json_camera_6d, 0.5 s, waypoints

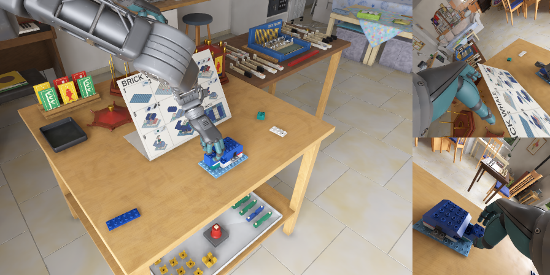R 16 49 1008, 1 78 63, 67 46 -58, 42, tips 15 17 124, 24 75 125, 6 74 125, -10 40 64. L -183 -337 1011, 0 78 62, -76 40 -51, 96, tips 15 12 123, 21 -106 124, 4 -106 125, -13 -107 122. Base. Camera 747, 0 -78 -62
{"right": {"position": [0.016, 0.049, 1.008], "rotation": [0.745, -0.424, 0.515, 0.667, 0.462, -0.585], "gripper": 0.042, "thumb": [0.015, 0.017, 0.124], "index": [0.024, 0.075, 0.125], "middle": [0.006, 0.074, 0.125], "ring": [-0.010, 0.040, 0.064]}, "left": {"position": [-0.183, -0.337, 1.011], "rotation": [0.648, 0.477, -0.594, -0.762, 0.402, -0.508], "gripper": 0.096, "thumb": [0.015, 0.012, 0.123], "index": [0.021, -0.106, 0.124], "middle": [0.004, -0.106, 0.125], "ring": [-0.013, -0.107, 0.122]}, "base": [0.000, 0.000, 0.000]}

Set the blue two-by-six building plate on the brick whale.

{"right": {"position": [0.016, 0.030, 0.993], "rotation": [0.746, -0.424, 0.514, 0.666, 0.462, -0.586], "gripper": 0.041, "thumb": [0.015, 0.019, 0.125], "index": [0.024, 0.074, 0.125], "middle": [0.006, 0.074, 0.125], "ring": [-0.010, 0.040, 0.066]}, "left": {"position": [-0.183, -0.337, 1.011], "rotation": [0.648, 0.477, -0.594, -0.762, 0.402, -0.509], "gripper": 0.096, "thumb": [0.015, 0.012, 0.123], "index": [0.021, -0.106, 0.124], "middle": [0.004, -0.106, 0.125], "ring": [-0.013, -0.107, 0.122]}, "base": [0.000, 0.000, 0.000]}
